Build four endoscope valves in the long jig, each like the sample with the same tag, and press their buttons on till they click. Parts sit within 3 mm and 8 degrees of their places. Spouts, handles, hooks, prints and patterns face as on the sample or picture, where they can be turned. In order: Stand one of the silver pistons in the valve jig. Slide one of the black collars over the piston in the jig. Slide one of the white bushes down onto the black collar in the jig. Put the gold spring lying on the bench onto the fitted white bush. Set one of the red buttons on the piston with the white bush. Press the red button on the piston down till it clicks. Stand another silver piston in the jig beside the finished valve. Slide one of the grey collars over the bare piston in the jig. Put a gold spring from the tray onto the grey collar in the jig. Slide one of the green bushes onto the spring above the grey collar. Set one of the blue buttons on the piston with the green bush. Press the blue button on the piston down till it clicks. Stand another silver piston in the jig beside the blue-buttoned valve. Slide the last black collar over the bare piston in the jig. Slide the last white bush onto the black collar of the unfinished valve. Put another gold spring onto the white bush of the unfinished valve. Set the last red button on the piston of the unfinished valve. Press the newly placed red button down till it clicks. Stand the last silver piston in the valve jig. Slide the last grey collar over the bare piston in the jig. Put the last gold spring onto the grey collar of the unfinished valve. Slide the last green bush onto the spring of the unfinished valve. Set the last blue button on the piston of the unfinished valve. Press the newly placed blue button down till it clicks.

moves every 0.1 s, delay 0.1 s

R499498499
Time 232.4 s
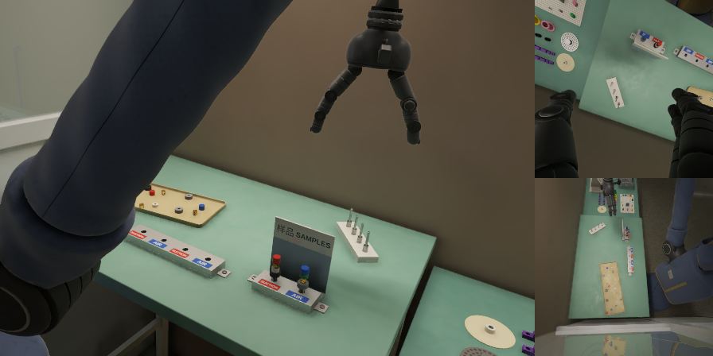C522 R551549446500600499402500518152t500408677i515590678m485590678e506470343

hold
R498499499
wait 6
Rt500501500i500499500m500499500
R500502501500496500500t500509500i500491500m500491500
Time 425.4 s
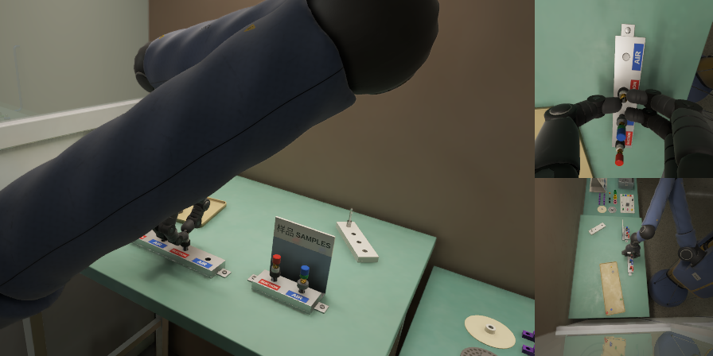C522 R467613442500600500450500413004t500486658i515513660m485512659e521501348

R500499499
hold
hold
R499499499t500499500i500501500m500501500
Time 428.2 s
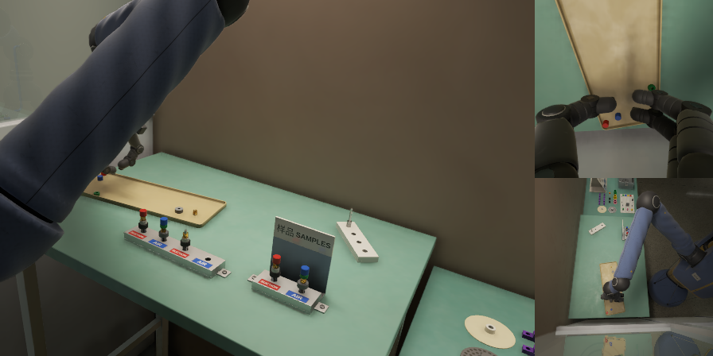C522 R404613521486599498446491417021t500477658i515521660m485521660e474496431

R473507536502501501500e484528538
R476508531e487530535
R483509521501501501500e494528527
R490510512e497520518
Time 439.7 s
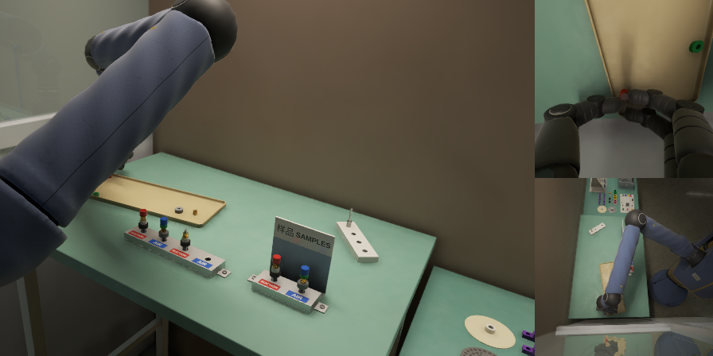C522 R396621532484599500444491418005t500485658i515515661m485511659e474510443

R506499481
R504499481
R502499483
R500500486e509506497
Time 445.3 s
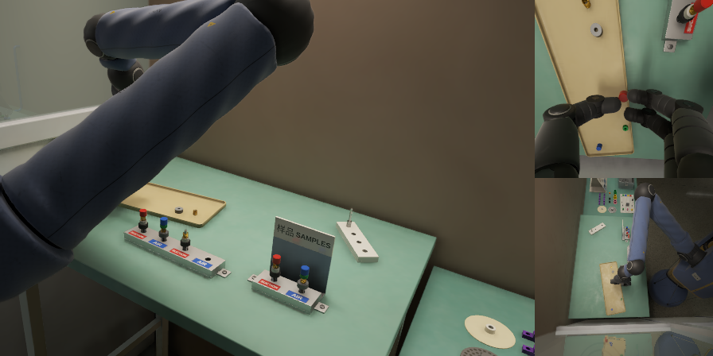C522 R429607486499600501450500414005t500484659i515514661m485511659e506506407

R529491461e531517469
R527492464
R525492467e521511470
R522493469e514501467
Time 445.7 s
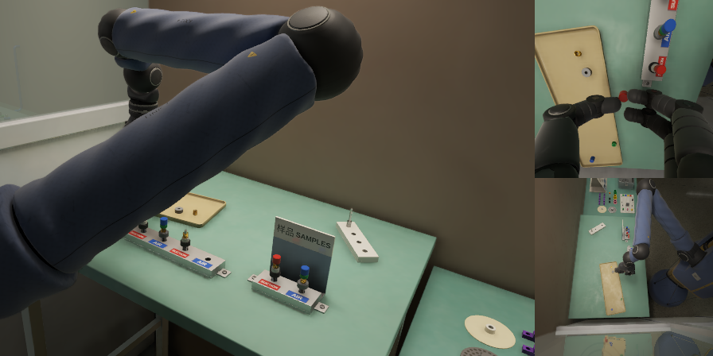C522 R442604470499600501450500414005t500484659i515514661m485511659e519514392

R521493470e510496465
R522494471e510497464
R522496471499499499500e510499463
R522498471e508497461
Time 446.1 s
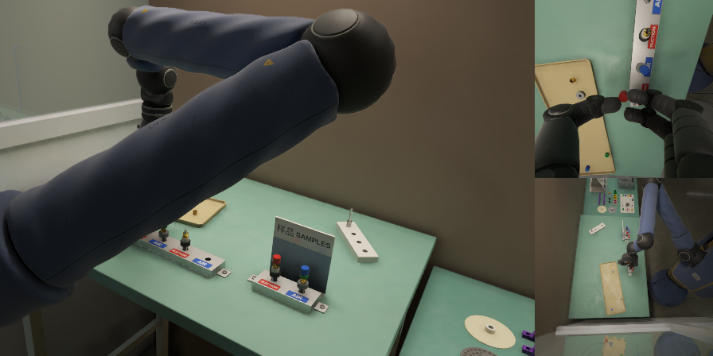C522 R452602458499600501450500413005t500484659i515514661m485511659e525513376

R522500470e504492456
R523501469e498486452
R520503472e494483455
R514505480e491483466
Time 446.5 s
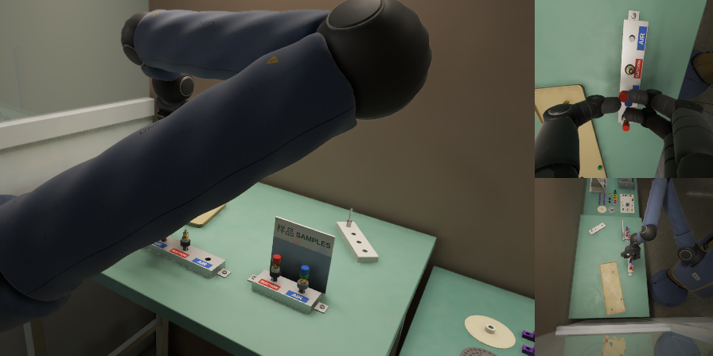C522 R462603445500600500450500413005t500484659i515514661m485511659e525507355

R508505489e493488481
Re498496492
hold
R499499499
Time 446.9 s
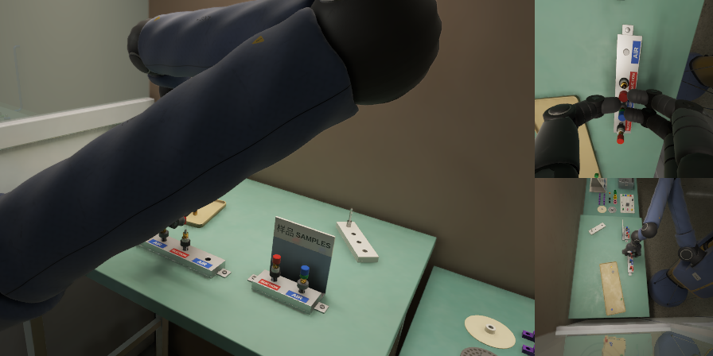C522 R465605443500600500450500413005t500484659i515514661m485511659e523504350

hold
R500499498i500495497m500499500e500500497
R504501497e497496493
R505503496e496494491
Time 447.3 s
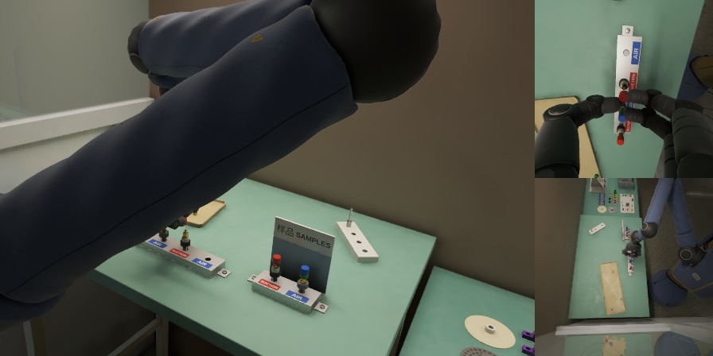C522 R466606442500600500450500413005t500484659i515514660m485511658e522502349

R504503496e495493492
R502502498e496495495
R500502499e500500498
R499502499
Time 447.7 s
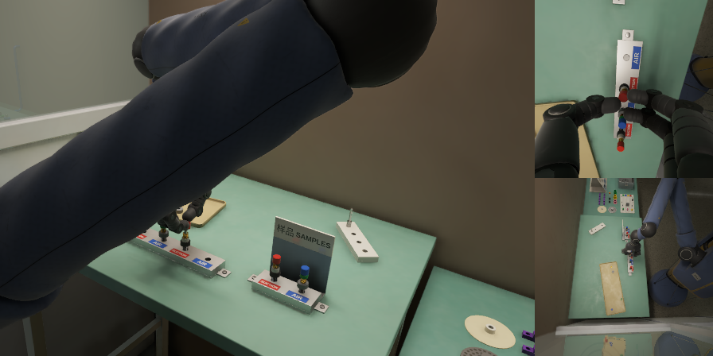C522 R467607442500600500450500413005t500484659i515514660m485510658e519499347

R499501499
R498501499
R498501499
R499501499
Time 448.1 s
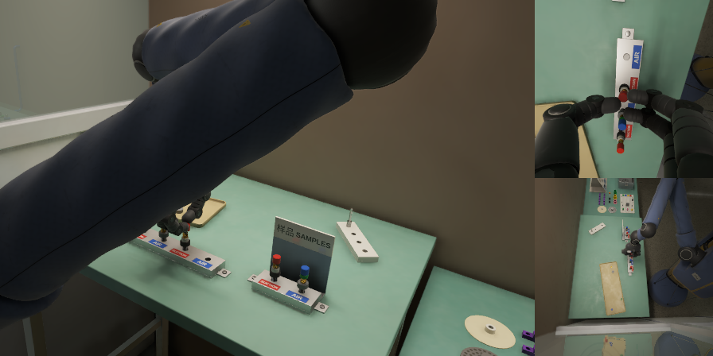C522 R466608442500600500451500413005t500484659i515514660m485510658e520500347

R500502499
R500502499
hold
hold
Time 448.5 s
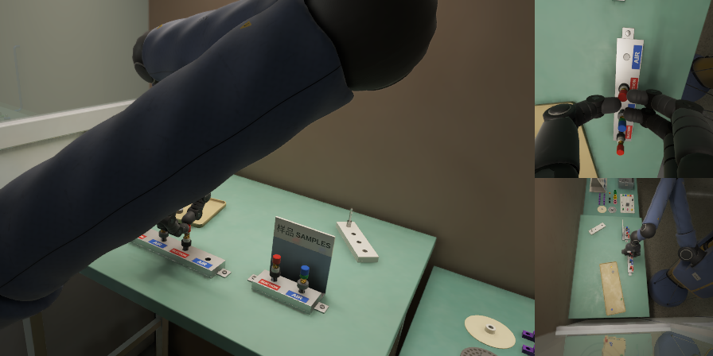C522 R467609442500600500451500413004t500485658i515513659m485510658e520500348

Ri500497499
Rt500501500i500498500m500501501
R499499499
R498499499
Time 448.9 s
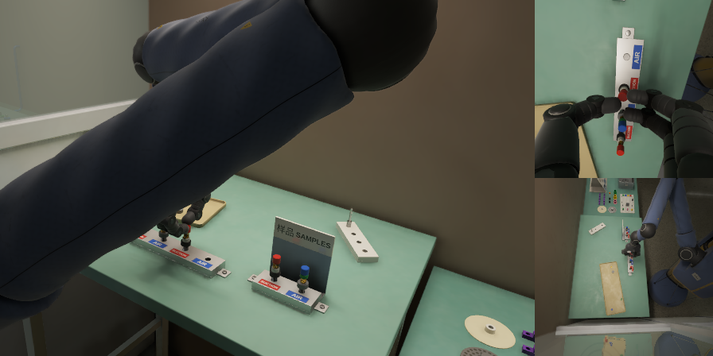C522 R467609442500600500450500413005t500485659i515514660m485511659e520500348

R497499499i500497499
hold
R499500499
hold
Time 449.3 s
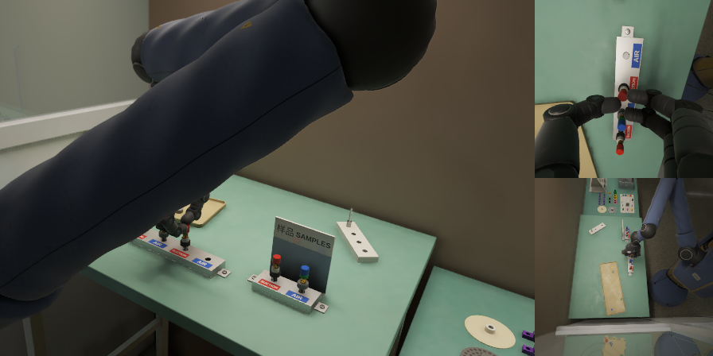C522 R466609442500600500450500413005t500484659i515513660m485511659e520500348

hold
R499499498i500498499
Ri500499500
Rt500499500i500501500m500501500
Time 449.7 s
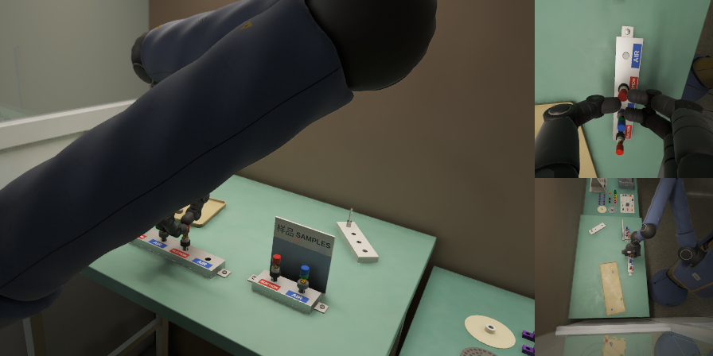C522 R466609442500600500450500413005t500484659i515513660m485511659e520500348

Rt500497500i500502500m500503500
Rt500496500i500503500m500504500
Ri500503500
R499499499t500499500m500503500
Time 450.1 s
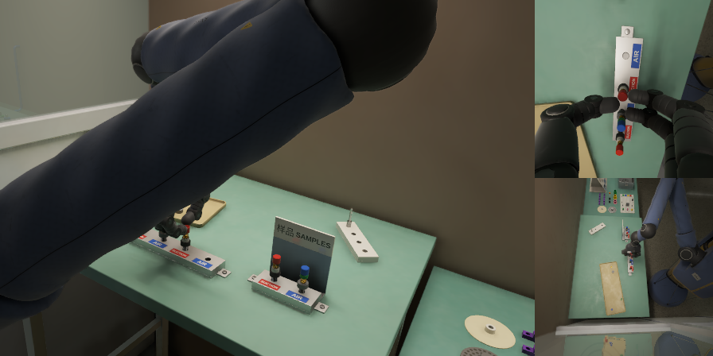C522 R466610442500600500450500413011t500481659i515516660m485514659e520500348

Rm500503500
Rm500502501
hold
R500497499
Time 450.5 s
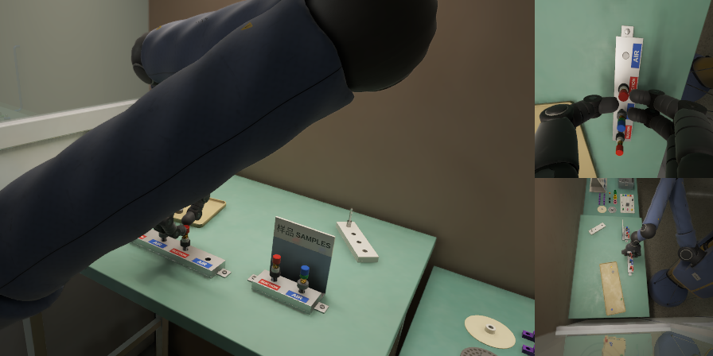C522 R466610442500600500450500413013t500481659i515517660m485517660e520501348

R501492499
R502489499
R501491499
hold
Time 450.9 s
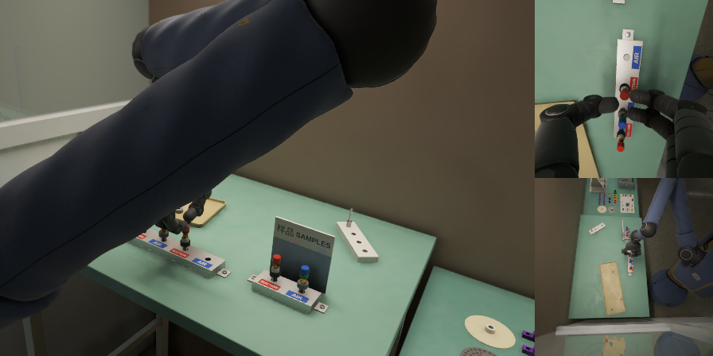C522 R467606442500600500450500413013t500481659i515517660m485517660e519499346

hold
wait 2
Rt500505500i500496500m500496500
R499499498i500495500m500495500
Rt500505500i500495500m500495500
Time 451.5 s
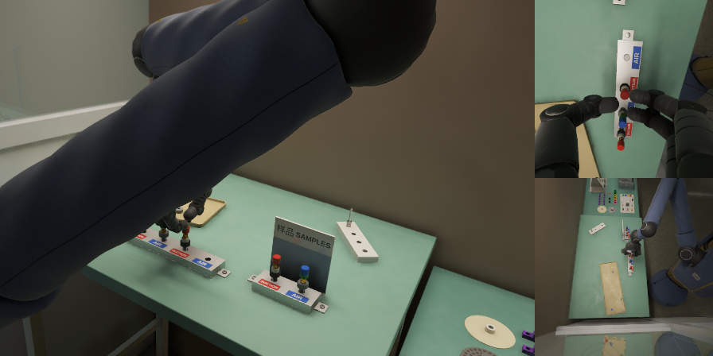C522 R467606442500600500450500413010t500483659i515516660m485515660e519499346

Rt500504500i500495500m500495500
Rt500504500i500495500m500495500
Ri500495500m500495500
Rt500504500i500496500
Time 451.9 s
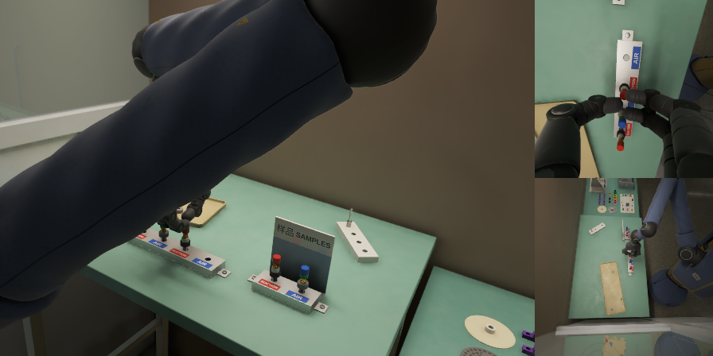C522 R467607442500600500450500413000t500488659i515510660m485509660e519499346

Rt500501499i500498499m500498499
R499499499t500507495i500494496m500494496
Rt500512491i500489493m500489493
Rt500516489i500486492m500486492
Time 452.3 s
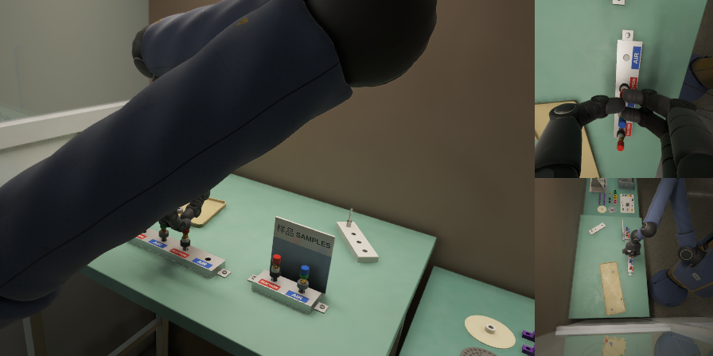C522 R467607442500600500450500413000t500492657i515505659m485505659e519499347

R499499499t500511494i500491495m500491495
Rt500506497i500495498m500495498
R499500499t500501500i500499500m500499500
Rt500498501i500502501m500502501
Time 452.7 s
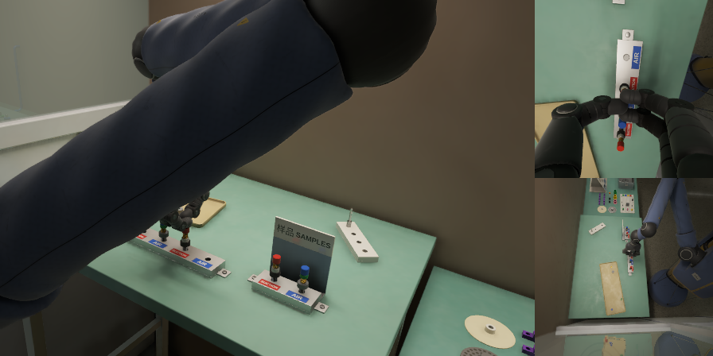C522 R467607442500600500450500413000t500494656i515504658m485504658e519499347

R499500498t500497501i500503501m500503501
R499501498
R499502499
R500503500
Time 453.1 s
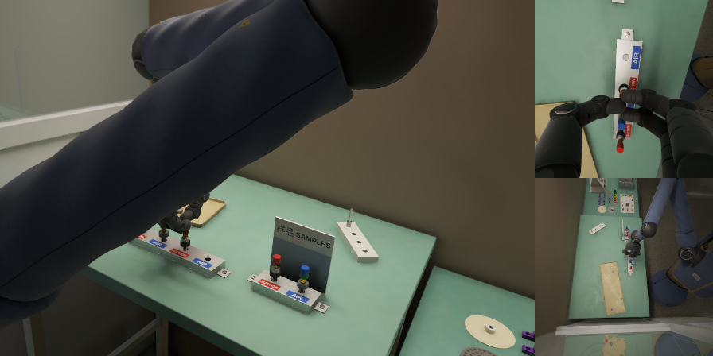C522 R467608442500600500451500413000t500492657i515505658m485506659e520500347

R500505499t500506497i500496498m500495497
R499507499t500512493i500491495m500490494
R499508499t500515491i500488494m500487492
R500509499
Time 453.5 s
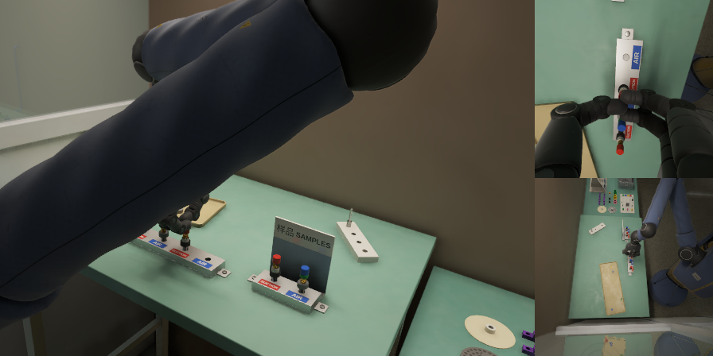C522 R467609442500600500450500413000t500495654i515504655m485504657e520500348

R500510499t500512494i500489497m500489494
R500511499
hold
hold
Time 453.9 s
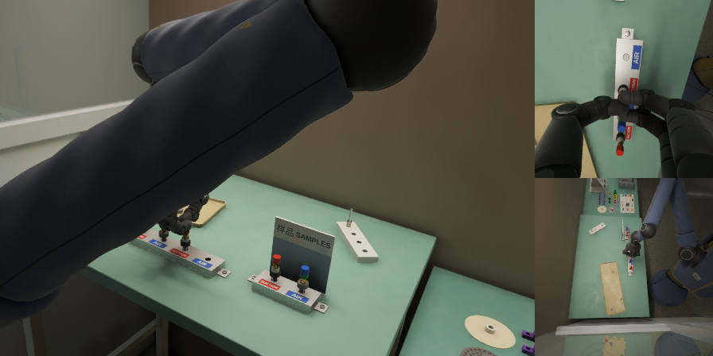C522 R467609442501600500450500413000t500495653i515503654m485503657e520501348

R500506500
R500501499
R499497499
R499494499
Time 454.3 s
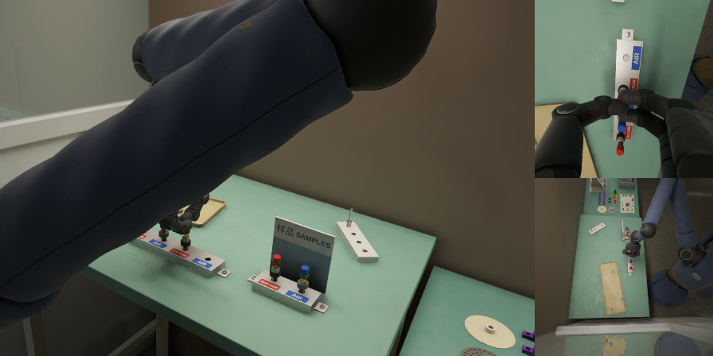C522 R467608442500600500450500413000t500495655i515503657m485503658e520500347

R499495499t500509495i500493497m500492496
Rt500505498i500496499m500495498
Rt500504498i500497499m500496498
R499498499t500503498i500498499m500497498
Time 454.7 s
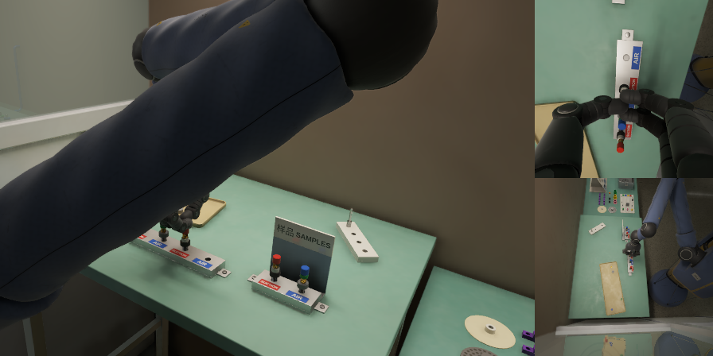C522 R467607442500600500450500413000t500495656i515503658m485504659e520500347

Rt500502499i500499499m500498498
Rt500503498i500498499m500497498
Rt500505497i500496498m500496497
Rt500504497i500497498m500496497
Rt500502499i500499499m500498498
Rt500499500i500501500m500500499
Rt500498501i500502501m500502500
Rt500492501i500507501m500507500
R499498499t500487502i500513502m500512501
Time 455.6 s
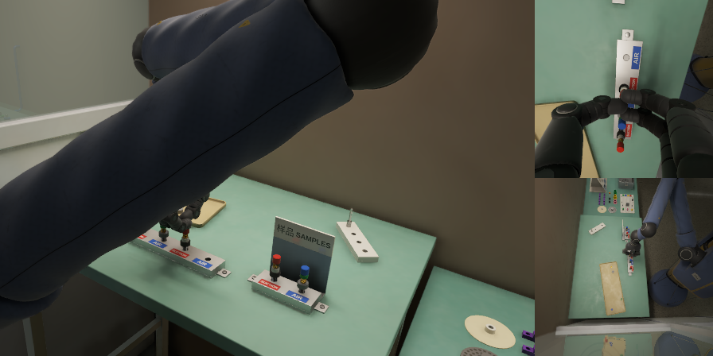C522 R467607442500600500450500413000t500493657i515505658m485506659e520500347

Rt500487502i500513501m500512501
Rt500492501
Ri500504500
Ri500501500m500501500
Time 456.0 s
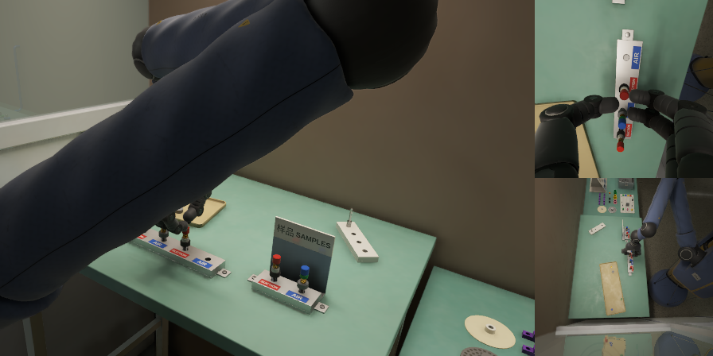C522 R467607442500600500450500413015t500480659i515518660m485518660e520500347

hold
Rt500501500i500499500m500499500
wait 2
R499499499
hold
R499500499
R499501499
R499504499
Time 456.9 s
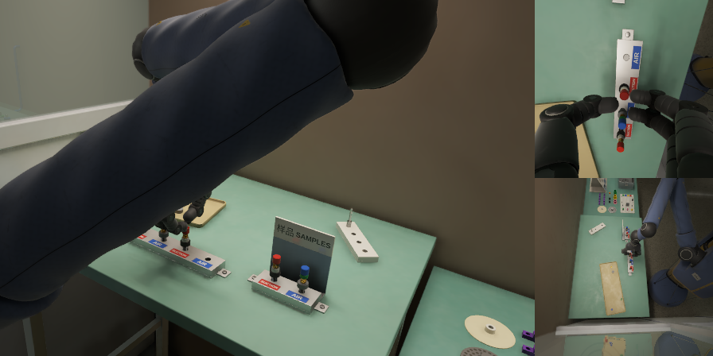C522 R467608442500600500450500413014t500481658i515518660m485517660e520500347

R499504499
R500503499
R500501499
hold
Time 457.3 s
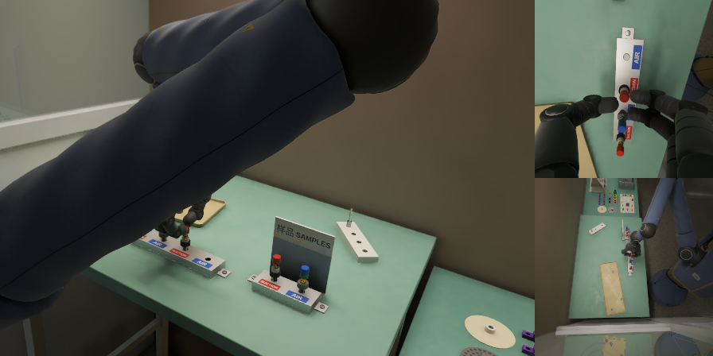C522 R467610442500600500450500413014t500481658i515518660m485517660e521501348

hold
R499499499t500505500i500496500m500495500
R499499498
Ri500496500
R499498499t500499500i500500499m500500499
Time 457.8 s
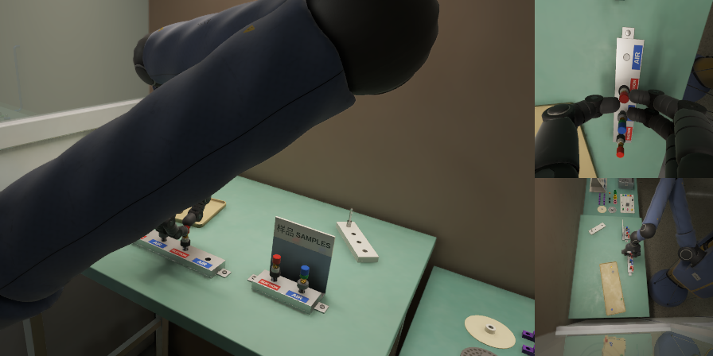C522 R467610442500600500450500413007t500484659i515516660m485514660e521501348

R499497499t500500499i500499499m500500499
R499495499t500502497i500497498m500499498
R499493499m500498499
R499492499t500504498i500496499m500497499
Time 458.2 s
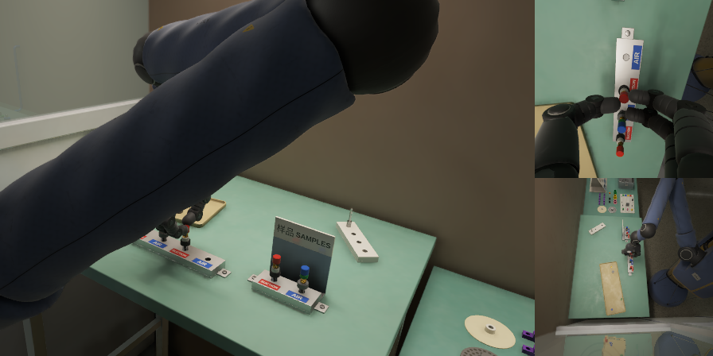C522 R467609442500600500450500413007t500484657i515515659m485513659e520500347

Rt500503499
R499497499i500497499m500499500
Rt500501500i500498499m500501501
hold
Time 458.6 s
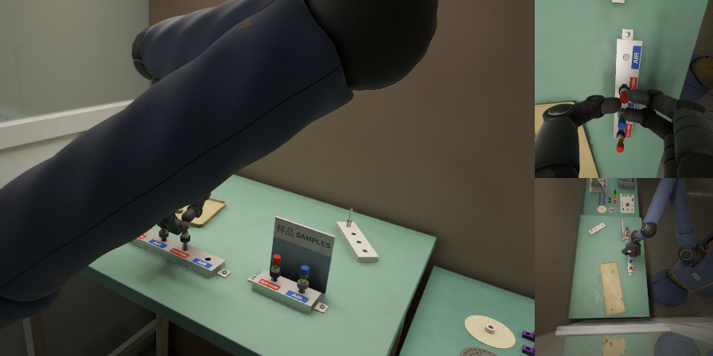C522 R467607442500600500450500413005t500485658i515515660m485511658e520500347

R499499498
R499502498
R499505499
R499505499
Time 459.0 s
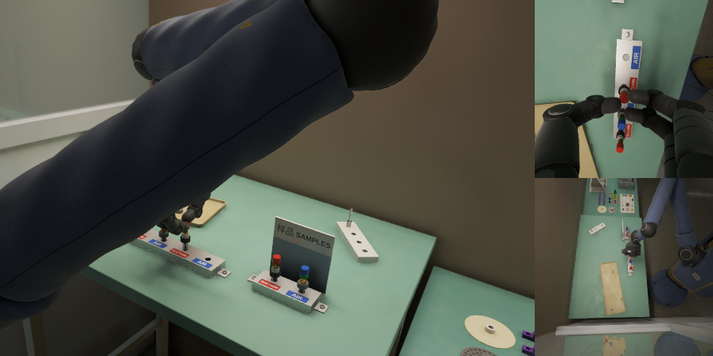C522 R467608442500600500451500413006t500484658i515515660m485512659e520501347

R500503499
Ri500497499
Rm500499500
hold
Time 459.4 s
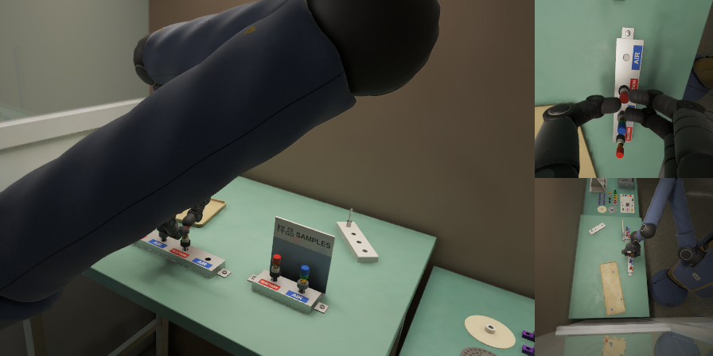C522 R467610442500600500450500413006t500484658i515515660m485511659e521501348

Rt500502499
Ri500498499
R499499499t500501500i500499500
Rt500499500i500501500m500501500
Rt500497500i500502500m500503500
R499496499t500496500i500504500m500505500
R501489500
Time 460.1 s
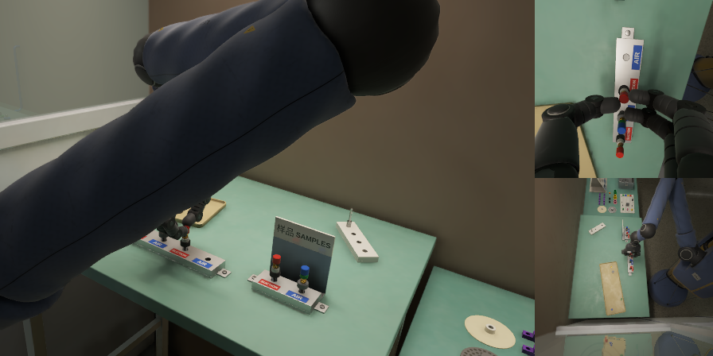C522 R467610442500600500450500413010t500482658i515517660m485513659e521501348

R506483502i500502500m500505500
R519485507m500503501
R532490513m500503501
R541494517e499498500
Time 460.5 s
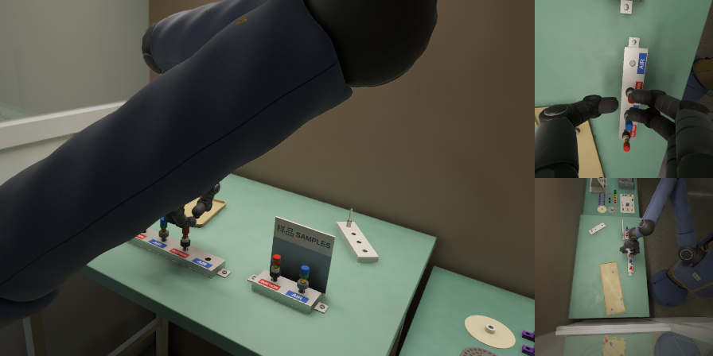C522 R475604446499600500450500413015t500480658i515519660m485517660e519499346

R546495518e498497503
R547496519500501499500e499499506
R547497519e500500510
R547498519e500500512
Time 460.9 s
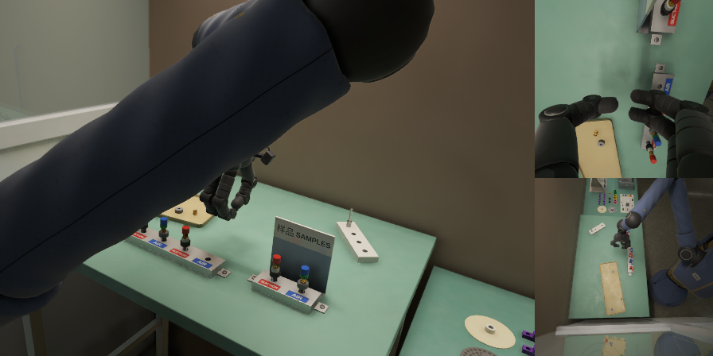C522 R495603455499600499450499413015t500480658i515519660m485518660e518498348

R547498519e491489514
R547498519e485483517
R547497520e490490520
R547499520e498500522
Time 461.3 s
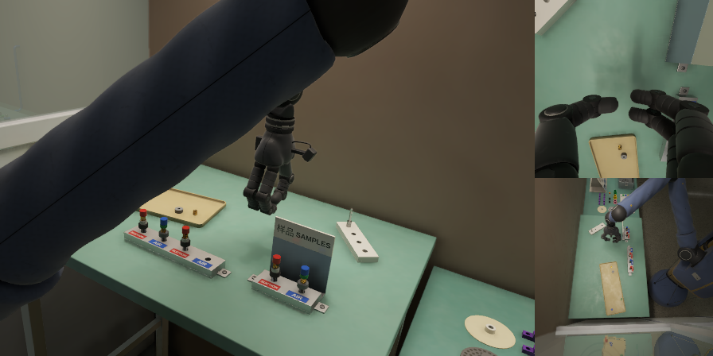C522 R516603465499600499450499413015t500480658i515519660m485518660e514493355

R548501519e501504524
R548501519
R546500519
R546501519
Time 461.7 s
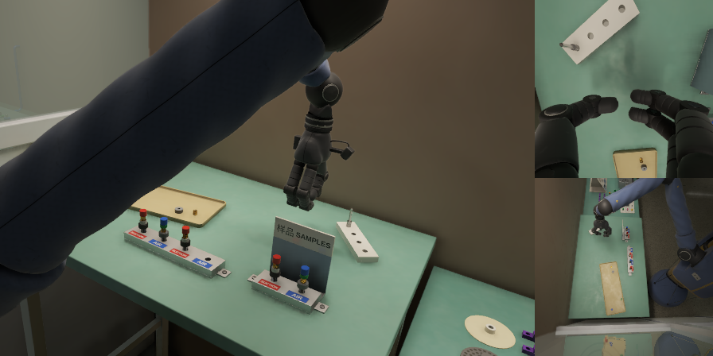C522 R537603474499600499450499414015t500480658i515519660m485518660e513494366

R546502519
R542503517501501498500
R535504515
R525505510
